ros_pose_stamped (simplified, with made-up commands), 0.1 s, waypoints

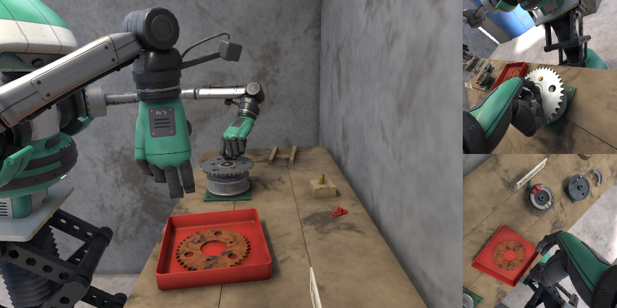R 448 -310 1060, 0 65 -76, -1 -76 -65, 39, tips 16 19 124, 24 74 125, 6 73 125, -10 40 66, -22 39 60. L 568 143 909, 0 -1 -100, 73 69 -1, 2, tips 16 -34 106, 21 -57 108, 6 -44 66, -10 -42 59, -22 -40 54. Base. Camera 496 -803 1249, 6 95 -32, 99 -9 -7
right_pose: {position: {x: 0.4484, y: -0.3096, z: 1.0597}, orientation: {x: -0.939, y: 0.005, z: 0.001, w: 0.344}}
right_gripper: {position: 0.0391}
right_thumb: {thumb_x: 0.0156, thumb_y: 0.0195, thumb_z: 0.1240}
right_index: {index_x: 0.0240, index_y: 0.0736, index_z: 0.1252}
right_middle: {middle_x: 0.0062, middle_y: 0.0735, middle_z: 0.1251}
right_ring: {ring_x: -0.0101, ring_y: 0.0404, ring_z: 0.0658}
right_little: {little_x: -0.0215, little_y: 0.0390, little_z: 0.0596}
left_pose: {position: {x: 0.5677, y: 0.1430, z: 0.9088}, orientation: {x: -0.395, y: -0.919, z: 0.004, w: 0.000}}
left_gripper: {position: 0.0018}
left_thumb: {thumb_x: 0.0162, thumb_y: -0.0340, thumb_z: 0.1058}
left_index: {index_x: 0.0211, index_y: -0.0572, index_z: 0.1080}
left_middle: {middle_x: 0.0065, middle_y: -0.0444, middle_z: 0.0664}
left_ring: {ring_x: -0.0096, ring_y: -0.0419, ring_z: 0.0592}
left_little: {little_x: -0.0217, little_y: -0.0403, little_z: 0.0537}
base: {forward: 0.0000, left: 0.0000, turn_left: 0.000}

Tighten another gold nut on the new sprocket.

right_pose: {position: {x: 0.4492, y: -0.3106, z: 1.0589}, orientation: {x: -0.939, y: -0.002, z: 0.004, w: 0.343}}
right_gripper: {position: 0.0390}
right_thumb: {thumb_x: 0.0155, thumb_y: 0.0192, thumb_z: 0.1241}
right_index: {index_x: 0.0240, index_y: 0.0735, index_z: 0.1252}
right_middle: {middle_x: 0.0063, middle_y: 0.0734, middle_z: 0.1251}
right_ring: {ring_x: -0.0101, ring_y: 0.0402, ring_z: 0.0652}
right_little: {little_x: -0.0206, little_y: 0.0392, little_z: 0.0594}
left_pose: {position: {x: 0.5700, y: 0.1404, z: 0.9077}, orientation: {x: -0.393, y: -0.919, z: 0.001, w: -0.001}}
left_gripper: {position: 0.0000}
left_thumb: {thumb_x: 0.0195, thumb_y: -0.0480, thumb_z: 0.0989}
left_index: {index_x: 0.0221, index_y: -0.0430, index_z: 0.0993}
left_middle: {middle_x: 0.0065, middle_y: -0.0440, middle_z: 0.0668}
left_ring: {ring_x: -0.0097, ring_y: -0.0420, ring_z: 0.0591}
left_little: {little_x: -0.0217, little_y: -0.0413, little_z: 0.0527}
base: {forward: -0.0003, left: -0.0003, turn_left: -0.001}
